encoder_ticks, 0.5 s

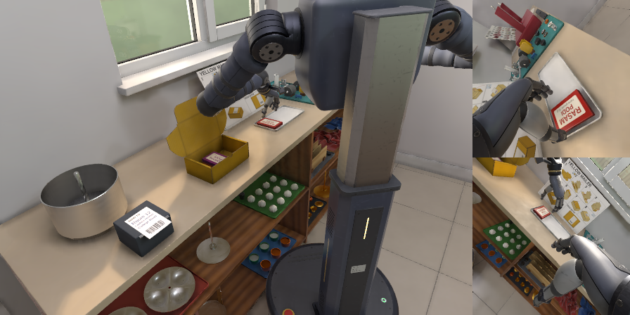R joints 21 64 -39 114 80 -48 -29, 441 -223 923, 4 8 -100, 50 86 9, 96, tips 15 -12 123, 21 106 124, 4 106 125, -12 106 122, -28 102 103. L joints 34 35 -53 97 35 -56 0, 552 130 854, 15 15 -98, -70 71 0, 78, tips 15 0 124, 21 -93 126, 4 -93 125, -13 -95 121, -28 -95 107. Torso joints 776. Base. Camera -771 388 1433, 85 -5 -52, -11 -99 -8
2288,2773,1602,3348,2962,1500,1718,96,15,-12,123,21,106,124,4,106,125,-12,106,122,-28,102,103,2430,2441,1448,3151,2441,1414,2047,78,15,0,124,21,-93,126,4,-93,125,-13,-95,121,-28,-95,107,776,0,0,2048

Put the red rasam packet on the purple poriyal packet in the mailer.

2287,2773,1602,3348,2962,1500,1719,96,15,-12,123,21,106,125,4,106,125,-12,107,122,-28,105,102,2401,2417,1441,3090,2403,1471,2050,78,15,0,125,21,-93,125,4,-94,125,-13,-95,121,-28,-95,107,776,0,0,2048
